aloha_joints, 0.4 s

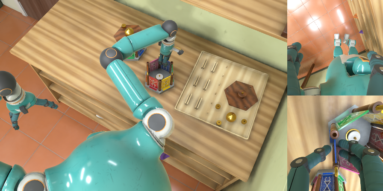R joints 116 13 112 100 85 86 -29, 424 -484 112, -2 4 -100, -53 85 4, 14, tips 0 -16 146, 12 15 146, -12 15 147. L joints 131 72 -58 121 -47 106 -1, 300 146 377, 0 0 -100, 0 -100 0, 126, tips 0 75 145, 12 -74 147, -12 -74 147. Torso joints 436. Base. Camera -225 -51 1257, 41 -19 -89, -47 -88 -3
[2.283, 1.249, -1.011, 2.104, -0.815, 1.853, -0.018, 1.00, 0.000, 0.075, 0.145, 0.012, -0.074, 0.147, -0.012, -0.074, 0.147, 2.032, 0.227, 1.955, 1.737, 1.478, 1.506, -0.513, 0.11, 0.000, -0.016, 0.146, 0.012, 0.015, 0.146, -0.012, 0.015, 0.147, 0.436, 0.000, 0.000, 0.000]

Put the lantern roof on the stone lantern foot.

[2.283, 1.247, -1.012, 2.104, -0.815, 1.853, -0.017, 1.00, 0.000, 0.075, 0.145, 0.012, -0.074, 0.147, -0.012, -0.074, 0.147, 2.081, 0.279, 1.885, 1.760, 1.411, 1.554, -0.535, 0.39, 0.000, -0.033, 0.146, 0.012, 0.032, 0.147, -0.012, 0.033, 0.147, 0.436, 0.000, 0.000, 0.000]
